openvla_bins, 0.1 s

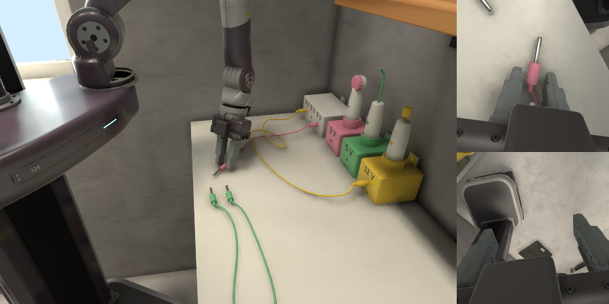R -296 138 210, 4 85 52, -38 50 -78, 94. L -8 25 831, -15 94 30, -79 -30 53, 28. Base. Camera 477, -4 -85 -52

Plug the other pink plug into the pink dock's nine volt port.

128 128 128 128 128 128 255 128 128 128 128 128 128 75 128 128 128
